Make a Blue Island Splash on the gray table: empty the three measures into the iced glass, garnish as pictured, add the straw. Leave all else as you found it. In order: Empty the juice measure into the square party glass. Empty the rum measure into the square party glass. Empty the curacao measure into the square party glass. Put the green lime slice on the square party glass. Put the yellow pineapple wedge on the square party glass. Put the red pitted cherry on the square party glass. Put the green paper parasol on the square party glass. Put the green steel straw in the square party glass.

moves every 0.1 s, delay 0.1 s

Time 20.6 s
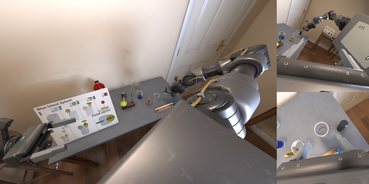C547 R565650388497584554600499507081e615547339 L441580277593507536536466413110e368600193 E458548

hold
hold
R499501500
hold
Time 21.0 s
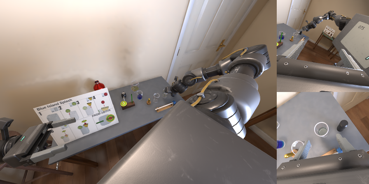C547 R565650388497584554600500507081e615547339 L441580277593507536536466413110e368600193 E458548

hold
hold
R499516511
R499532522500501500496
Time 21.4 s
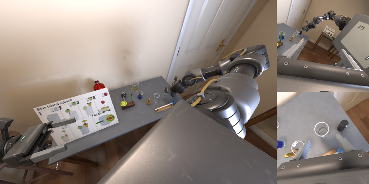C547 R565650388497584554600500507081e615548339 L441580277593507536536466413110e368600193 E458548

R498537524
R498532521500500501489
R499527518
R500522514500500500500
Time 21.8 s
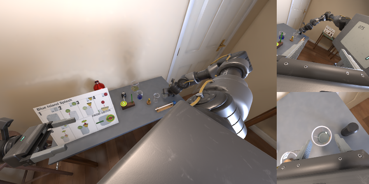C547 R564665398496584554600501506070e608559346 L441580277593507536536466413110e368600193 E458548

R499512508
R499504502
R500500500
R501500499500500500477
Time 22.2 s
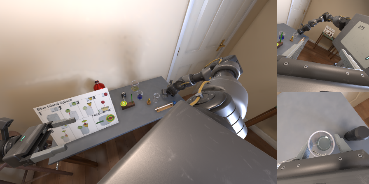C547 R564670401497584554600500506070e606562347 L441580277593507536536466413110e368600193 E458548

hold
hold
hold
hold
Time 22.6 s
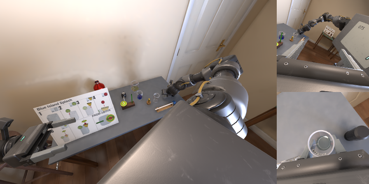C547 R564670401497584554600500506052e606562347 L441580277593507536536466413110e368600193 E458548

R500500500500500500494
hold
hold
R498486501
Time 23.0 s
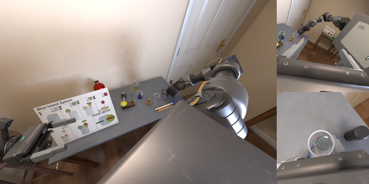C547 R564670401497584554600500506051e606562347 L441580277593507536536466413110e368600193 E458548

R495472501500501502500
R486461504499504505500
R476456505497507508500
R470455507497509509500
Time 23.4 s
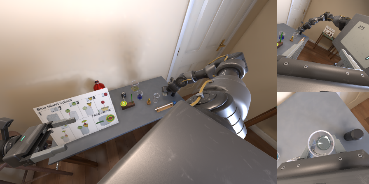C547 R561660401495584554600503504051e608557346 L441580277593507536536466413110e367600193 E458548

R469457508497509510500
R465459509497509510500
R463462509496509510500
R458467511496509511500
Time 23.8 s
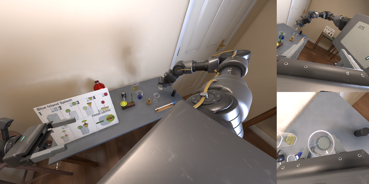C547 R546640405489586550598519489051e606555348 L441580277593507536536466413110e368600193 E458548

R454474512496510511500e476508520
R450481513497510511500e469510522
R449487513497509511500e466511521
R448494512497509510500e465513521
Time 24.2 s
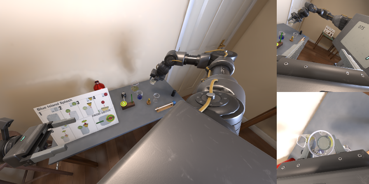C547 R529631409483586548592532476051e597558354 L441580277593507536536466413110e368600193 E458548

R448498513497509510500e462512520
R447501514497509510500e461513518
R448504514497508510500e461513515
R449509513498508510500e462514512
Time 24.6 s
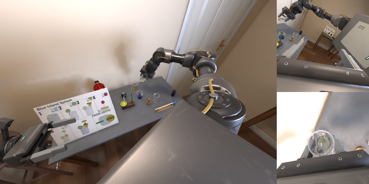C547 R507630415476586546582543462051e581563363 L441580277593507536536466413110e368600193 E458548

R450513512498509511500
R452519512497509511500
R456524512497509510500
R457529511497509510500
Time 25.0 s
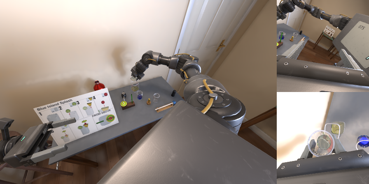C547 R486636420469584545569552450051e565570367 L441580277593507536536466413110e368600193 E458548

R461528510498508510500
R476518506499505506500
R492505502
hold
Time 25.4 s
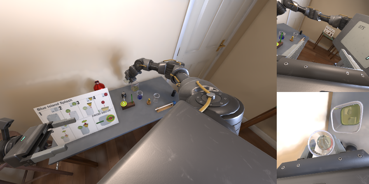C547 R471647424464582545557558441051e552578366 L441580277593507536536466413110e368600193 E458548

R502499499
hold
hold
hold
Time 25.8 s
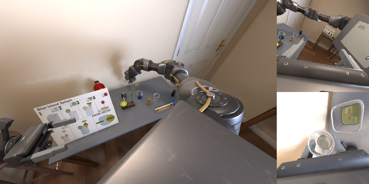C547 R470647424464581546556558441051e551579367 L440580277593507536536466413110e368600193 E458548

hold
hold
R501499500500500508500
R501499500501500515500
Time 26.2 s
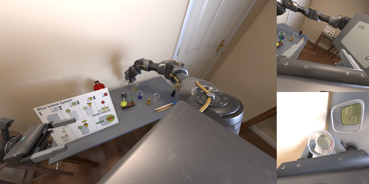C547 R470646424463581546556558441051e553579366 L441580277593507536536466413110e368600193 E458548

R503498499501500518500
R502497499501499518500
R501496500501499517500
R500497499501500515500
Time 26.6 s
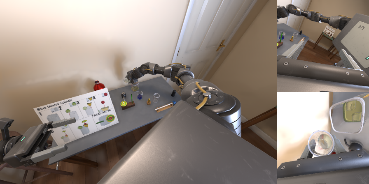C547 R471646424444569546540571442051e564583363 L440580277593507536536466413110e367600193 E458548

R500496499500500514500
R500497499500500513500
R501497500501500513500
R501497500501500513500
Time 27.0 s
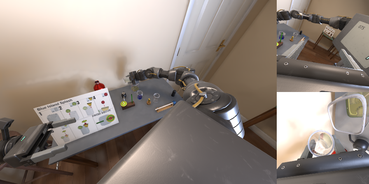C547 R471645424433558546527577442051e569586361 L441580277593507536536466413110e368600193 E458548

R501497500501500513500
R501497500501500512500
R501498499500500512500
R502497499500500513500
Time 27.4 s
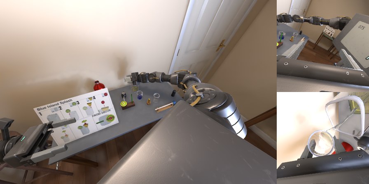C547 R471644424424545547512581443051e573590358 L441580277593507536536466413110e368600193 E458548

R502496499501500513500
R502496500501500513500
R502496500501500513500
R503495500500500512500
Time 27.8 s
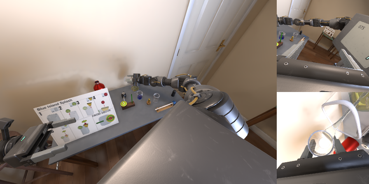C547 R472643424417530547497582443051e574595354 L441580277593507536536466413110e368600193 E458548

R503495499500500512500
R503494499501500513500
R503495499501500513500
R503495500500500513500
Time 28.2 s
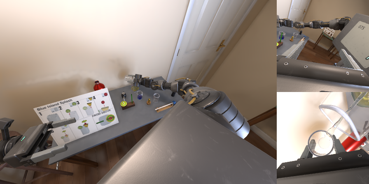C547 R474640424412512547480580443051e573602350 L441580277593507536536466413110e368600193 E458548

R503494500500500514500
R503494500501500513500
R503496500501500509500
hold
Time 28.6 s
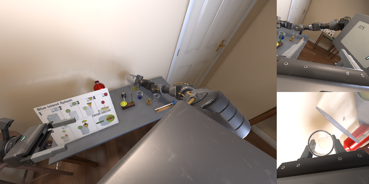C547 R475638424412497547468576443051e571607347 L441580277593507536536466413110e368600193 E458548

hold
hold
hold
hold
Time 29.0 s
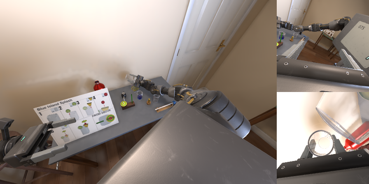C547 R475638424412494547465575444051e570608347 L441580277593507536536466413110e368600193 E458548

hold
hold
R497501500500500492500
R495503500499500484500e512476514
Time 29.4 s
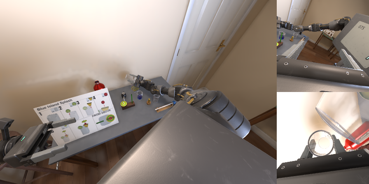C547 R475638424412494547465575444051e570608347 L441580277593507536536466413110e368600193 E458548

R495504499499500481500e513471516
R496505499499500480500
R496504499499500480500
R497503499499500480500
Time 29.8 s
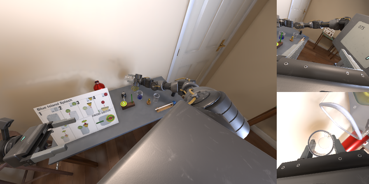C547 R473640424413516547484581443051e574598352 L441580277593507536536466413110e368600193 E458548

R497503499499500480500
R498502500499500480500
R498501500499500481500
R499501500499500481500
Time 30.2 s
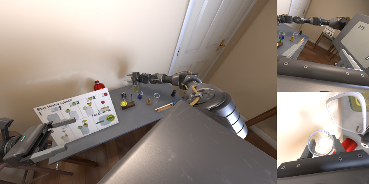C547 R472641424422541547508581442051e574589358 L441580277593507536536466413110e368600193 E458548

R500500500499500481500
R502499498500499481500
R508496497501498481500
R517493495501497481500
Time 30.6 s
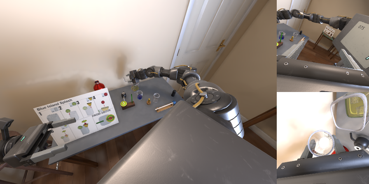C547 R472641424436561546530576442051e570583362 L441580277593507536536466413110e368600193 E458548

R532487491502495483500
R545482487504492484500
R554484486505490485500
R556487485505490485500
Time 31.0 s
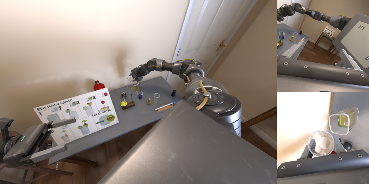C547 R485637420450574545553567448051e575574363 L441580277593507536536466413110e368600193 E458548

R556492484504490485500
R555495485504490485500
R555499485504491485500
R556501484505491485500
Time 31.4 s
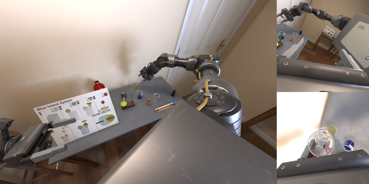C547 R511633414462581545576555464051e594562356 L441580277593507536536466413110e368600193 E458548

R556505484505490484500
R555510486505490484500
R551517487504490484500
R548522488505490484500
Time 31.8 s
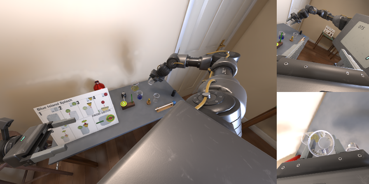C547 R531635409474585546589540478051e603557350 L440580277593507536536466413110e368600193 E458548

R544530488505490484500
R541536489505491485500
R538540491505491485500
R534542492505491486500
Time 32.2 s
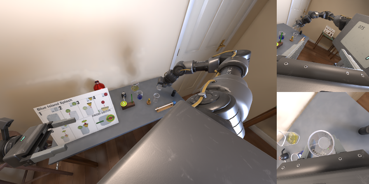C547 R550647404487586550598519493051e608554346 L441580277593507536536466413110e368600193 E458548

R527540493504492488500
R521536494503494491500
R512528496502497495500
R503519498
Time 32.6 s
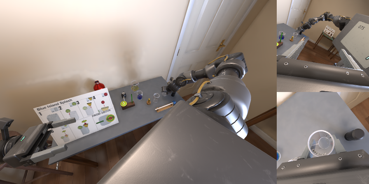C547 R563666401496584554600501506051e607560346 L441580277593507536536466413110e368600193 E458548

R500510500
hold
hold
R500499499
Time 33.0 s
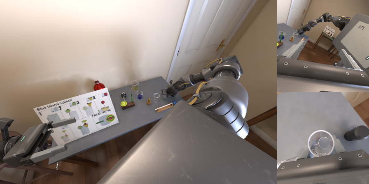C547 R564670401497584554600500506051e606562347 L441580277593507536536466413110e368600193 E458548

hold
hold
hold
R500499500500500500521
